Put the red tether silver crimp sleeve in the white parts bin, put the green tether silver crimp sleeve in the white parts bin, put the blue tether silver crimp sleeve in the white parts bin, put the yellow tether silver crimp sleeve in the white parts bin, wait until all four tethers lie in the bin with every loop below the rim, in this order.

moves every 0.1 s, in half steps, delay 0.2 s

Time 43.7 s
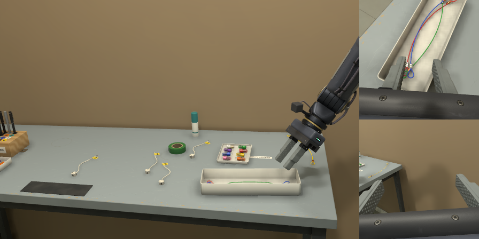C521 R705604474466507594594495535110e728529387 L564638521434574487480500598053e619529488

L527488577499540506500
L529492577501540504500
L530494579503540504500
L530496579503540504500
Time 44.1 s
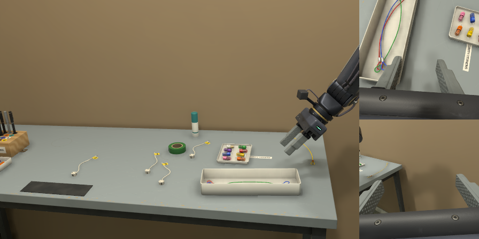C521 R705604474466507594594495535110e728529387 L570635538430572506509500600052e623531489

L530498579503540506500
L529498577503538504500
L531498576503538504500e522516513
L532498578503540504500e524518513
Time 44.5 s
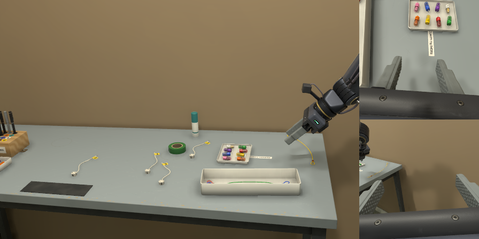C521 R705604474466507594594495535110e728528387 L576635554433569527537500593052e627533491

L531498576503540504500
L531500576505540503500
L531504576505540503500
L533508576505540503500
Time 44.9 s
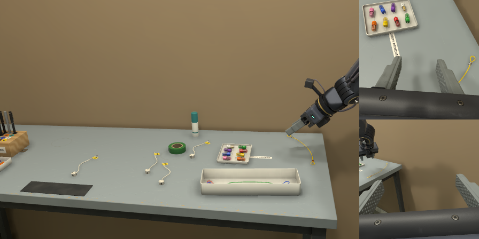C521 R705604474466507594594495535110e727529386 L583635571442567546562500579052e631537494

L533510574505538503500
L530514568504536501500
L527518559504530501500
L523514547502524502500
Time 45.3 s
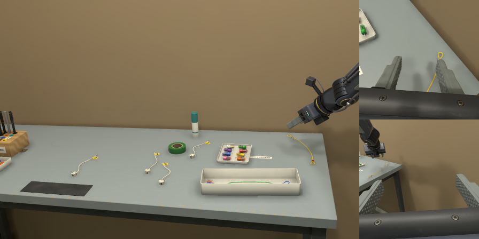C521 R705604474466507594594495535110e727529386 L590638587455564562581500558052e640546500

L522508539502522502500e576590511
L512502527504516499500
L504500512
hold
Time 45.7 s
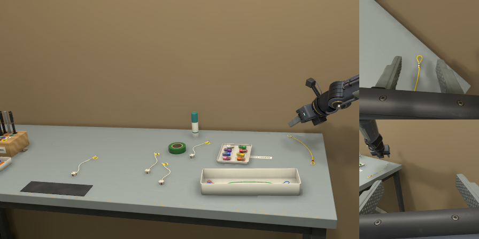C521 R705604474466507594594495535110e727529386 L594641596465563569589500545052e656563502

hold
hold
L491520509500498500474
L483544521
L479556523500498502500
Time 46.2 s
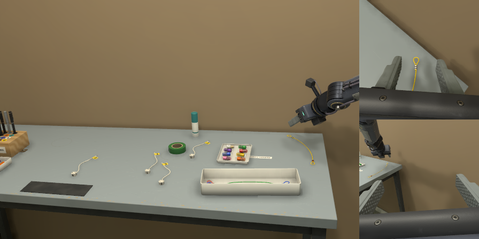C521 R705604474466507594594495535110e727529386 L594641596465562570589499545052e656565504

L483552521500498502500
L492538511
L494530503
L498518500
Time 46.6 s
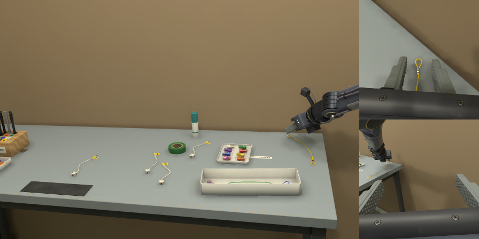C521 R705604474466507594594495535110e727529386 L590652601463562569589500546026e656577510

L500514498
hold
hold
hold
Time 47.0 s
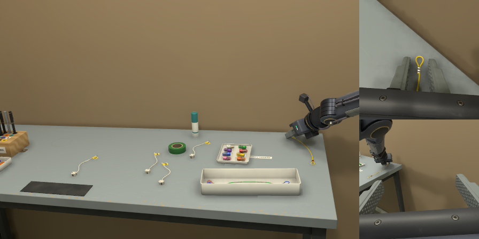C521 R705604474466507594594495535110e727529386 L590656602463562569589500546026e657581510

L499504496498500500474
hold
hold
hold
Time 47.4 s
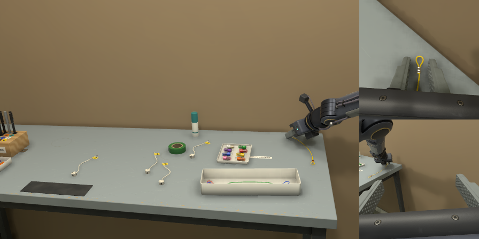C521 R705604474466507594594495535110e727529386 L590656602463562569589500547026e657581510

L493504495
hold
hold
hold
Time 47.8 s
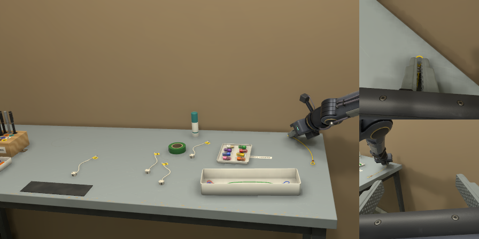C521 R705604474466507594594495535110e727529386 L591656602464562569589500546006e657581510

hold
Le489488506
Le483478507
L495496497
L497478494
L499454492
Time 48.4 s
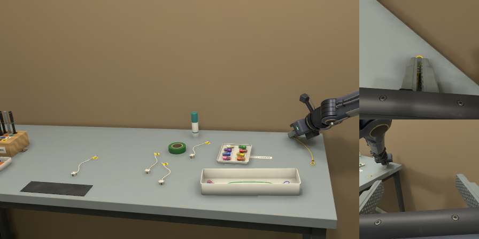C521 R705604474466507594594495535110e728529387 L590656602464562569589500546006e655578511

L500432486
L501418480
L504408473
L503404467
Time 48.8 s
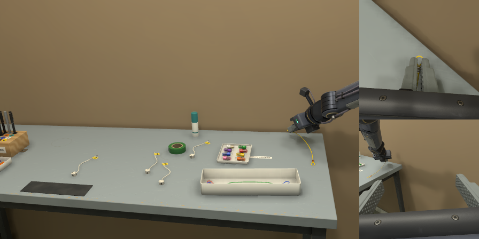C521 R705604474466507594594495535110e728529386 L590645600463562569589501546006e650562507

L502402457500498498500
L490406447500494498500
L468422436498482498500
L447450429496472499500
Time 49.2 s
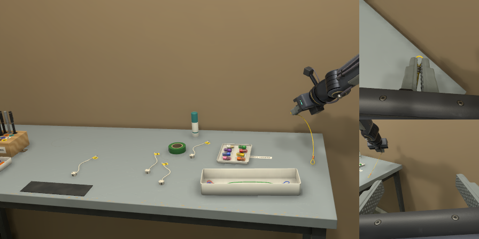C521 R705604474466507594594495535110e728529387 L591625592463563569588500547006e628535493

L433474427495466497500
L425486426495462497500
L421492427495460497500
L422494424495460497500e475488479
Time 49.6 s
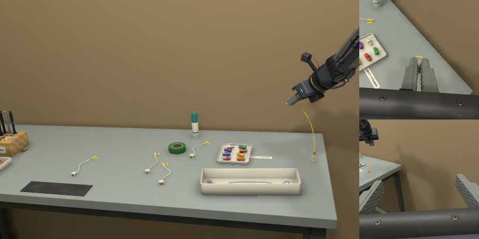C521 R705604474466507594594495535110e728529387 L580616578452565559577500564006e614526484

L422498424495460497500
L427498426497462496500
L427498426497462496500
L424500424497460494500
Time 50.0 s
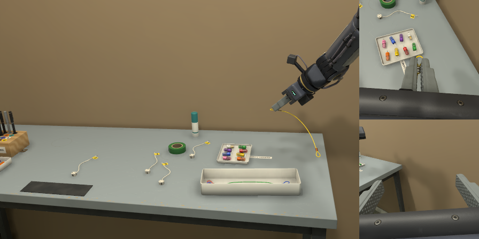C521 R705604474466507594594495535110e728529387 L564615563439568541557500583006e608524479

L427500426497460494500
L427500426497462494500
L429500425499462496500e476498489
L431500427499462496500e479500493
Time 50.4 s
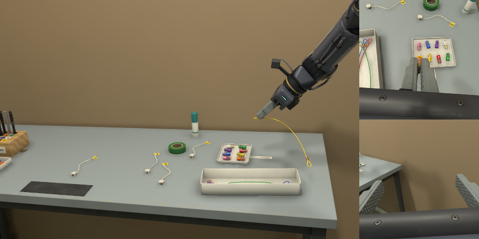C521 R705604474466507594594495535110e728529387 L548615547433571522531500595006e600523476

L431498427499462494500e477500493
L431498427499462494500
L435500431499464496500
L440500436499468496500
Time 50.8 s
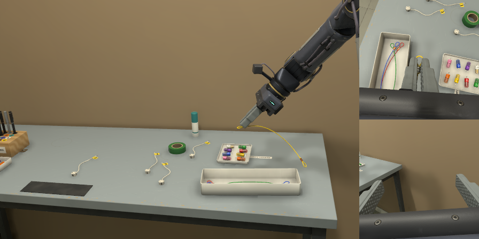C521 R705604474466507594594495535110e728529387 L534615532433574503503500600006e595523474

L450498445501472496500
L461498457502478498500
L471498470500484498500
L483498480500490498500
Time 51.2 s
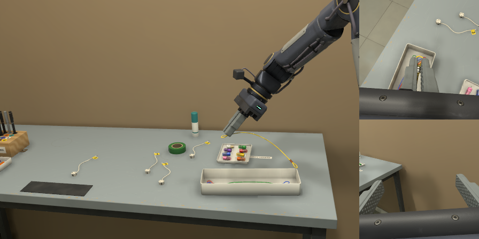C521 R705604474466507594594495535110e728529387 L522615520436576488481500598006e593523474

L493498491
hold
hold
hold
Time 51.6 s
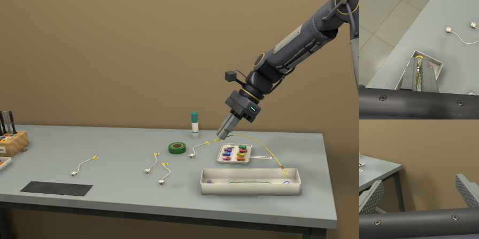C521 R705604474466507594594495535110e728529387 L519615516438577484475500597006e592523475

hold
hold
hold
hold
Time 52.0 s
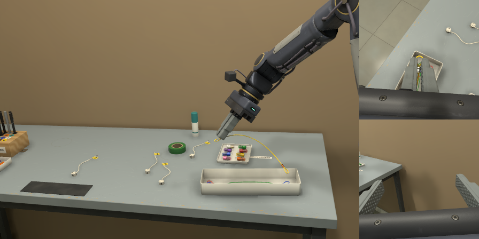C521 R705604474466507594594495535110e728529387 L519615516438576484475500597006e592523475

hold
hold
hold
hold
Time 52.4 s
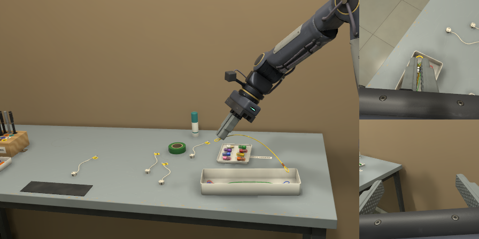C521 R705604474466507594594495535110e728529387 L519615516438576484475500597006e592523475

hold
hold
hold
hold
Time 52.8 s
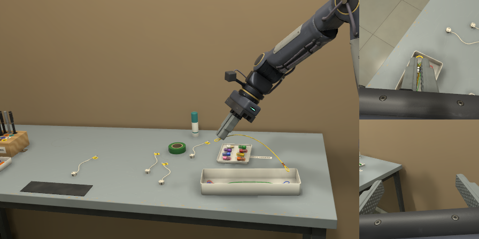C521 R705604474466507594594495535110e728529387 L519615516438576484475500597006e592523475

hold
hold
L496524499
L492552499500502500500
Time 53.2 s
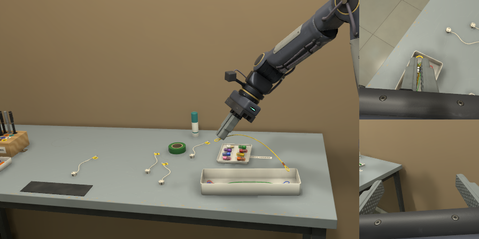C521 R705604474466507594594495535110e728529387 L519615516438576484475500597006e592523475

L488576500
L486588500
L482592499
L480590499
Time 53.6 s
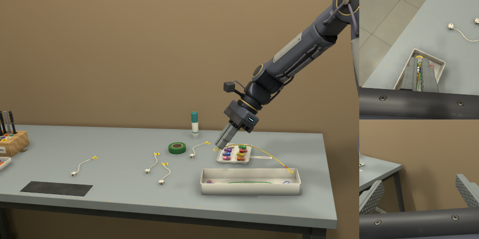C521 R705604474466507594594495535110e728529387 L517627517437576484476501597006e597531491

L484574500e484548557
L488564500
L492552499
L496542499502502500514
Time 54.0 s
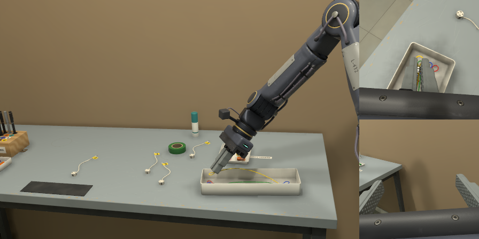C521 R705604474466507594594495535110e728529387 L513645517437576484476500597006e595542506

L500524498502502500511
L502506498500500500500
hold
L500498498
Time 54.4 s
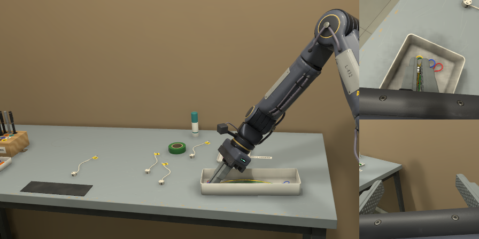C521 R705604474466507594594495535110e728529387 L512653517437576485476500597017e595547510

hold
hold
hold
L500498498
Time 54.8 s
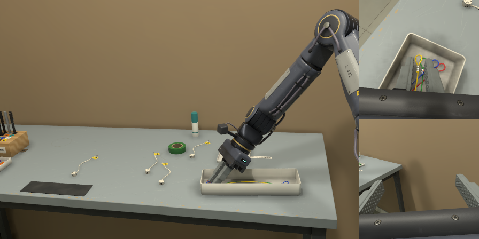C521 R705604474466507594594495535110e728529387 L512653517437576485476500597017e595547510

hold
hold
L506474499500500502500
L514448500501500504540
L532428499499500504540
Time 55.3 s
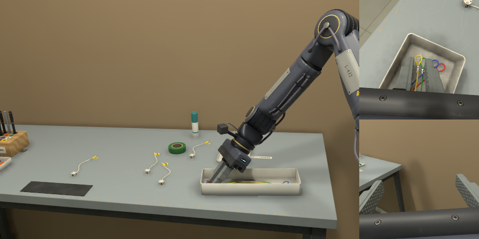C521 R705604474466507594594495535110e728529387 L513651517437576485476500597017e596545509

L548420497499500504540
L566422493499500506540
L579430489499500506540
L589434487499500506531
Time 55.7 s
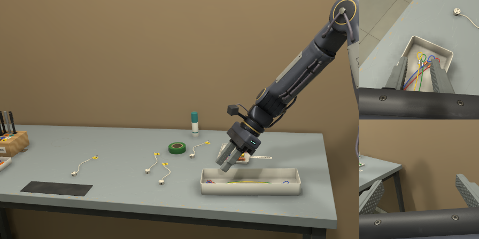C521 R705604474466507594594495535110e728529387 L522636517434574485477500597049e603533496

L591438487499498504500e528458417
L593436487497498507500
L593436487
L591436485497500507500
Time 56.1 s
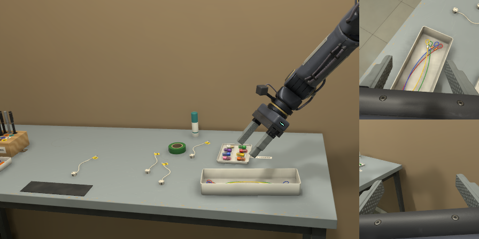C521 R705604474466507594594495535110e728529387 L542622515432571484477499597080e609524478

L589438485
L587438487499498506500
L581442488499498506500
L563454489
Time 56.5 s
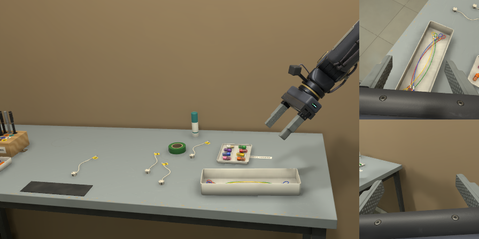C521 R705604474466507594594495535110e728529387 L561609513429569484477499597080e615520463

L543468492
L521484495
hold
hold
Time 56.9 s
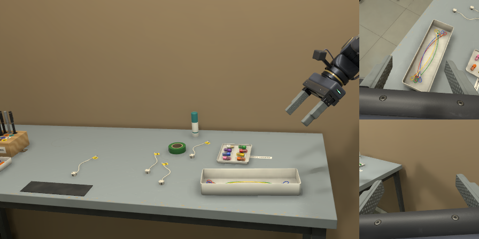C521 R705604474466507594594495535110e728529387 L571602511428567483477499597080e620520457

hold
hold
hold
hold
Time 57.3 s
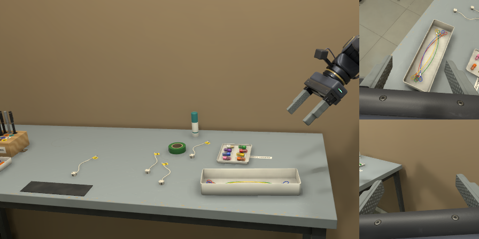C521 R705604474466507594594495535110e728529387 L571602512428567483476500597080e620520457

hold
hold
hold
hold
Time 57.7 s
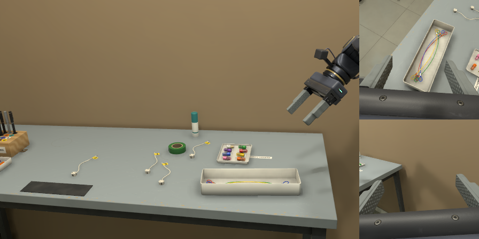C521 R705604474466507594594495535110e728529387 L571602512428567483476500597080e620520457

hold
hold
hold
hold
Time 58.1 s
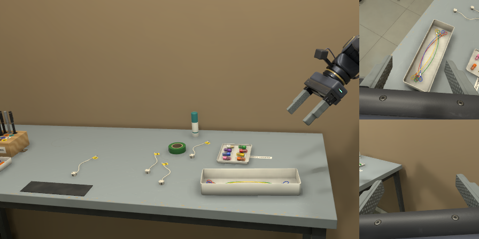C521 R705604474466507594594495535110e728529387 L571602512428567483476500597080e620520457

hold
hold
hold
hold
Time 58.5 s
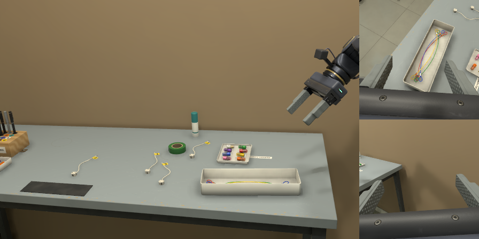C521 R705604474466507594594495535110e728529387 L571602512428567483476500597080e620520457

done
